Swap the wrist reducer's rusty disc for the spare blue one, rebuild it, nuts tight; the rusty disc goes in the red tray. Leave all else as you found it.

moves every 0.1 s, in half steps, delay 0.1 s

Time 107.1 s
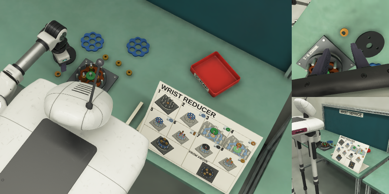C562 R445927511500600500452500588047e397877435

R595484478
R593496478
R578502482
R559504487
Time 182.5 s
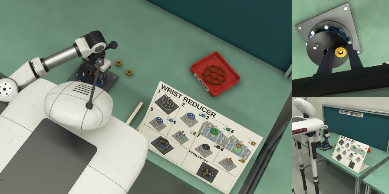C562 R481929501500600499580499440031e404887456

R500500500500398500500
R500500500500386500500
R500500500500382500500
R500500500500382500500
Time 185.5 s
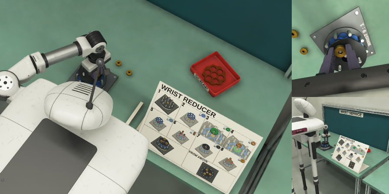C562 R481929501501600499421500438024e406865450

R500500500500612500500
R500500500500618500500
R500500500500618500500
R500500500500618500500
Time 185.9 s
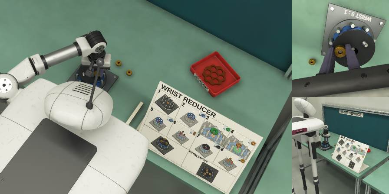C562 R481929501500600499402501518024e404874452

R500500500500618500500
R500500500500618500500
R498500499500618500500
R500500500501618498500e498508499
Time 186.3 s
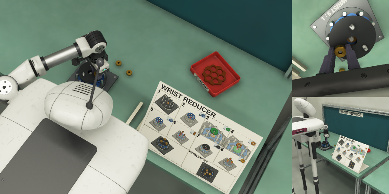C562 R481929501500600499451501587024e404881455

R500500500501618498500
R500500500500618500500e498510501
R498500501500620500500e499488496
R499500502502620501500
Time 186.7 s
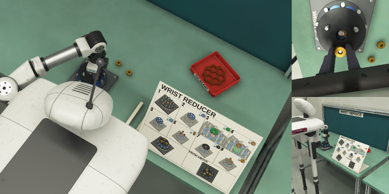C562 R481929501500600499537501593024e404884455

R499500502502618501500e499508502
R499500502500618500500e499492498
R499500502500618500500
R499500502501618498500e499502498
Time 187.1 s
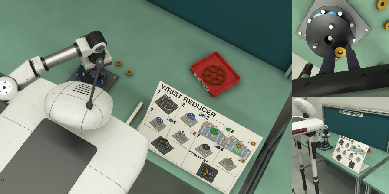C562 R481929501500600499596500529024e404883455

R499500502501616498500e499492496
R499500502500608500500
R499500502500594500510
R499500502501556498507
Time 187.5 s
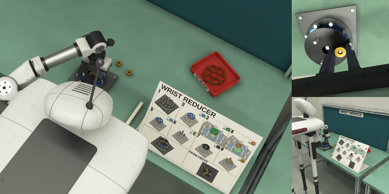C562 R481929501500600499586500449024e404883455

hold
R499500502500502500500
R500500500500500500500
hold
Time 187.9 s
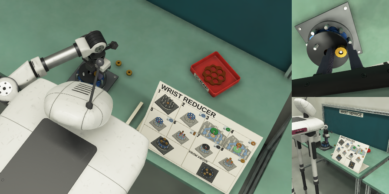C562 R481929501500600499576499435031e404886456

R500500500500494500500
R500500500500460500500
R500500500500422500500
R500500500500398500500
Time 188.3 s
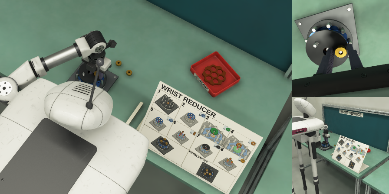C562 R481929501500600499588499452031e404885455

R500500500500388500500e499460487
R500500500500384500500
R500500500500382500500
R501500498500382500500
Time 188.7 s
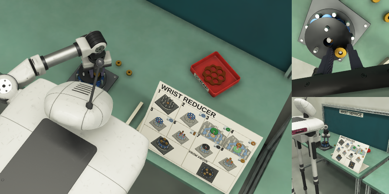C562 R481929501500600499594500534031e404877453

R500500500500382500500
R500498500500382500500
R500500500500382500500
R500500500500382500500e504478493
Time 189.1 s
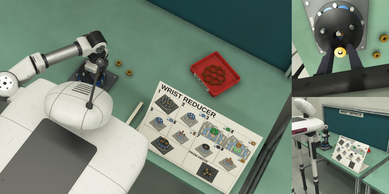C562 R481929501500600499533501594031e405868451

R500500500501382498500e502490494
R500500500501382498500e499498496
R500500500500382500500e500500500
R500500500500382500500e501504502
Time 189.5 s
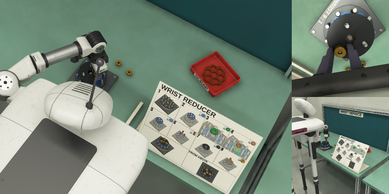C562 R481929501500600499448501585031e406865450

R500500500500382500500e500502500
R500500500500382500500e500502500
R500500500500382500500e500500500
R500500500500382500500e502492499
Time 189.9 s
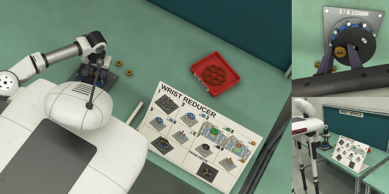C562 R481929501500600499401500513031e406865450

R500500500500382500500e501502502
R500500500500390500500
R500500500500408500469e502494499
R500500500500444500500
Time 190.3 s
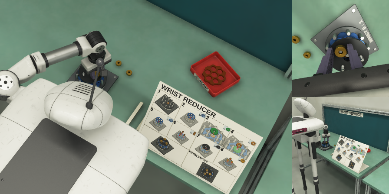C562 R481929501500600499424500435031e406864450

R500500500
hold
hold
hold
R500500500500538500500e496520507
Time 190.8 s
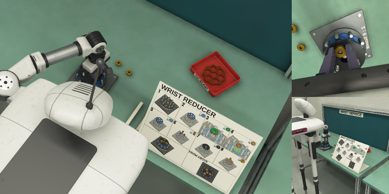C562 R481929501501600499436500424024e406864449

R500500500500578500500
R500500500500598500500
R500500500500608500500
R500500500500612500500
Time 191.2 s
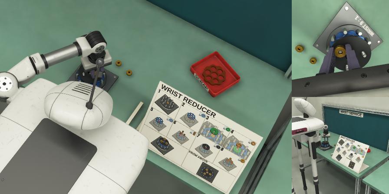C562 R481929501500600499404500471024e405869451

R500500500500614500500
R500500500500614500500e495544511
R500500500500612500500
R500500500500612500500
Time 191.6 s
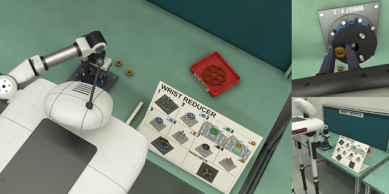C562 R481929501500600499415501553024e404878453

R500500500500614500500
R500500500501614498500e500506500
R500500500501614498500e497496495
R500500500500614500500
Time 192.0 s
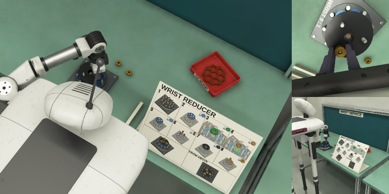C562 R481929501500600499484501599024e404883455

R500500500500614500500e502494501
R500500500500614500500e499494498
R500500500500612500500
R499500502500612500500e500498500
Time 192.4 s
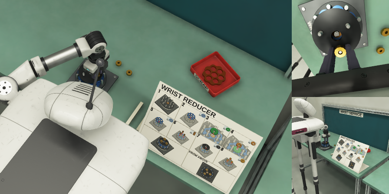C562 R481929501500600499564501577024e404883455

R500500500501614498500e499490496
R500500500501614498500
R500500500500612500500e499494498
R500500500501604498500e501488496
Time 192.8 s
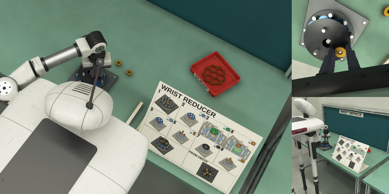C562 R481929501500600499600500503024e404884455

R500500500501590498500
R499500502500556500500
R500500500500522500500
hold
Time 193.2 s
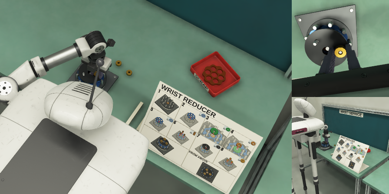C562 R481929501500600499588499452025e404884455

hold
R498500499500502500510
hold
hold
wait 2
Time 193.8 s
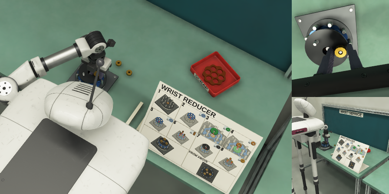C562 R481929501500600499587499451035e404884455

hold
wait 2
R502474501500482500500
R503450503500462500503
R516454519500432500500
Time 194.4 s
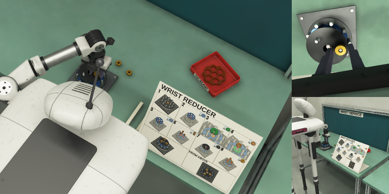C562 R481926501500600499591499460035e404883455

R529472537500406500500
R542488551500394500500e541442540
R546498558500392500500
R548504561500392500500
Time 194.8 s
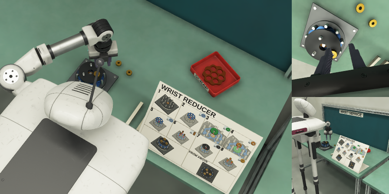C562 R488920510500600499596500528038e410871461

R546510558500392500500
R541516553500392500500
R537524546500392500500e533508540
R531534538502394501500e527518537
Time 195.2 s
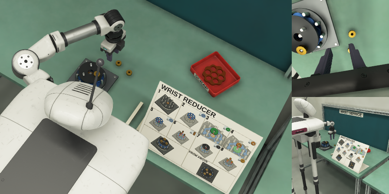C562 R497923522500600499546501589038e421864471

R525544530502394501500
R517552521500392500500
R510558515501394498500
R506556510502410501500
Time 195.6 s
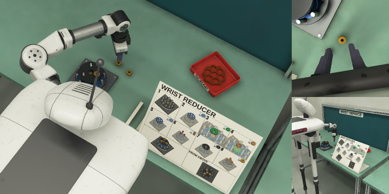C562 R502933527500600498468502595038e427865477

R503546503502430501500
R502526501500460500500
R500510500
hold
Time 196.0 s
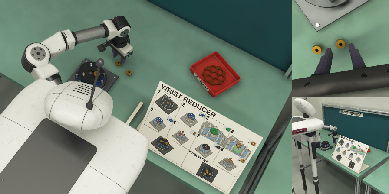C562 R503941528500600499431501573038e429866479

hold
R500514500
R500528500
R500534500
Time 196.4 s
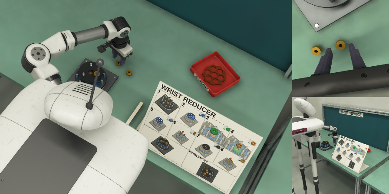C562 R503944528500600499431501573038e429867479

R500532500
R500524500
R499516502
R500510500
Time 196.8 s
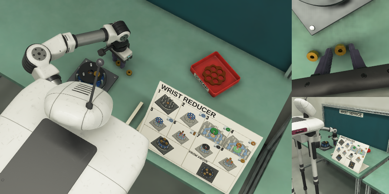C562 R503950528500600499431501573038e429870481

hold
R500500500
R500498500500500500462
hold
R500500500
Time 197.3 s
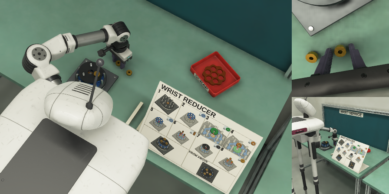C562 R503950528500600499431501573038e429870481

hold
hold
hold
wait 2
R500472500500486500500
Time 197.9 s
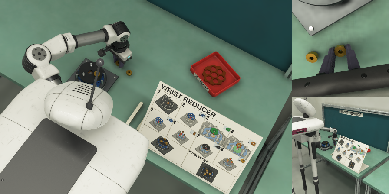C562 R503950528500600499431501573024e429870481

R500444500500468500500
R498426499500438500500e494476486
R495422496500408500500e485494486
R486428492500392500500e484490481
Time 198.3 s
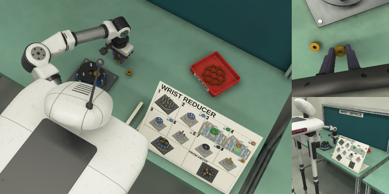C562 R503940528500600499415501553024e428866479

R478438488500390500500e477494477
R467450483499390502500e474496474
R457462476498390501500e467502468
R446476471498392499500e461492454
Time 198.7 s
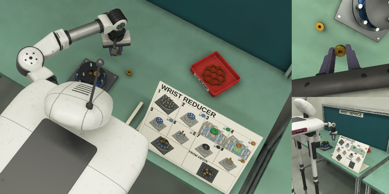C562 R498926526500600500403500474024e423865474

R439488467498392499500e452502447
R430496462499390502500e450502439
R426504459499392502500
R437506464500410500500
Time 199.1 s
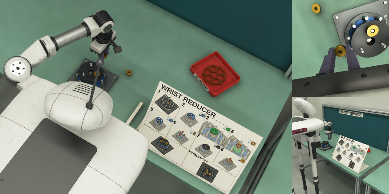C562 R485923519500600500453500412024e413865462

R452504472498432499500
R473504486498462499500
hold
R500500500
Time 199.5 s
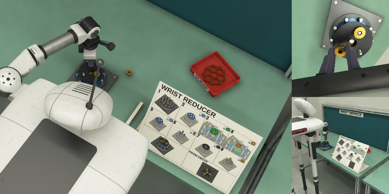C562 R474924513501600499503499400024e408861451

R502498501500500500500
hold
R500500500
R500504500
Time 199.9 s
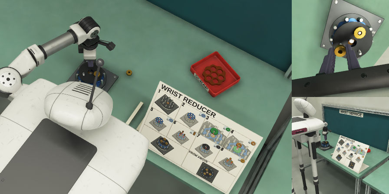C562 R474924513501600499504499400024e408861451

R500506500
R500508500
R500510500
R500512500
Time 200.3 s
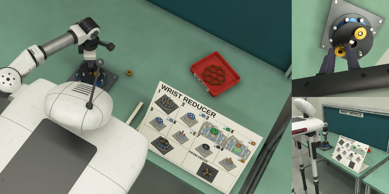C562 R474925513501600499504499400024e408861451

R500514500
R500512500
R500510500
hold
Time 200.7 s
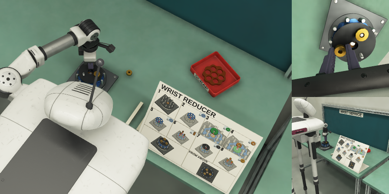C562 R474928513501600499504499400024e408862451

hold
R500504500500536500500
R500504500500574500500
R500504500500598500500
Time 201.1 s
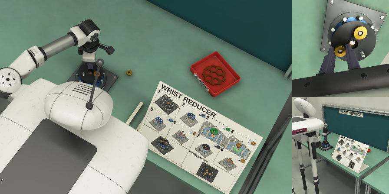C562 R474928513500600499485499401024e407863452

R500504500500608500500e491540510
R500504500500610500500
R500504500500610500500
R500504500500612500500
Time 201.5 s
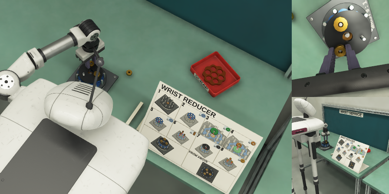C562 R474928513500600499420500440024e406871454

R500504500500612500500
R500504500500612500500
R500504500500612500500e494540507
R500504500501612498500
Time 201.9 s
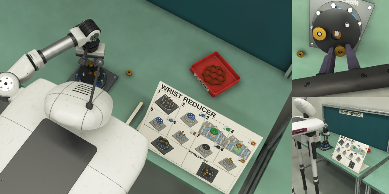C562 R474928513500600499402500519024e405877455

R500504500501612498500
R500504500500612500500
R500504500500612500500e499498498
R500504500500612500500e501492498
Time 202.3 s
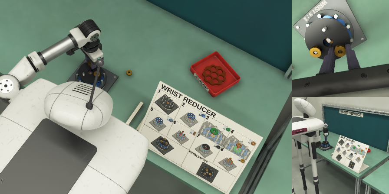C562 R475928513500600499448501586024e405883457

R498504499500612500500
R498504499500612500500e498510499
R498504499500612500500e499490496
R498504499500612500500
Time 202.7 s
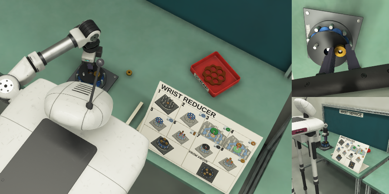C562 R475928513500600499528501596024e405883457

R498504499500612500500
R498504499500612500500e499500498
R498504499500612500500e498486493
R498504499500612500500
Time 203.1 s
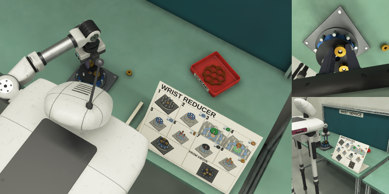C562 R475928513500600499590500544024e405883456

R498504499500610500500
R498504499500602500500
R498504499500588500510
R498504499500554500507
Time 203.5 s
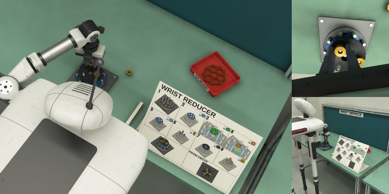C562 R474928513500600499595500468024e405885457

R498504499500520500500
hold
R500500500500494500500
R500500500500462500500
